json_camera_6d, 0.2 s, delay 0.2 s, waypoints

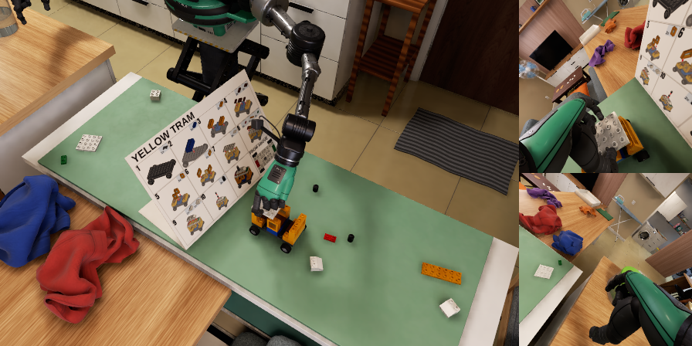R -657 -468 1240, 0 62 78, -52 67 -53, 47, tips 15 4 124, 15 89 125, 6 43 74, -10 40 66, -21 39 59. L 22 78 1077, 1 60 80, 53 -68 51, 36, tips 15 -12 113, 16 -80 113, 6 -46 63, -11 -43 56, -22 -42 51. Base. Camera 1017, 0 -62 -78
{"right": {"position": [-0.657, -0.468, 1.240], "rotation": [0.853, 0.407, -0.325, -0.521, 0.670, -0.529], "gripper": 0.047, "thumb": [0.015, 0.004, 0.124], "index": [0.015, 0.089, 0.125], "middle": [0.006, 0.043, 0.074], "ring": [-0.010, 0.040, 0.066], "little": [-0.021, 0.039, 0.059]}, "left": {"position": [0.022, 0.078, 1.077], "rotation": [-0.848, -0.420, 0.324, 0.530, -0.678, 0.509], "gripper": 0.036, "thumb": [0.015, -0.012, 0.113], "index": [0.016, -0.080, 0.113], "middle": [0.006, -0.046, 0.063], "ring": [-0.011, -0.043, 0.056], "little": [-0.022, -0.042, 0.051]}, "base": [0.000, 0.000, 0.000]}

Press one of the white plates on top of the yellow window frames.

{"right": {"position": [-0.657, -0.467, 1.240], "rotation": [0.846, 0.413, -0.337, -0.533, 0.661, -0.528], "gripper": 0.047, "thumb": [0.015, 0.005, 0.124], "index": [0.015, 0.090, 0.125], "middle": [0.006, 0.043, 0.073], "ring": [-0.010, 0.040, 0.066], "little": [-0.021, 0.039, 0.059]}, "left": {"position": [0.021, 0.081, 1.084], "rotation": [-0.843, -0.433, 0.319, 0.538, -0.685, 0.491], "gripper": 0.021, "thumb": [0.016, -0.023, 0.111], "index": [0.017, -0.069, 0.110], "middle": [0.006, -0.046, 0.063], "ring": [-0.010, -0.043, 0.057], "little": [-0.022, -0.042, 0.051]}, "base": [0.000, -0.001, 0.000]}
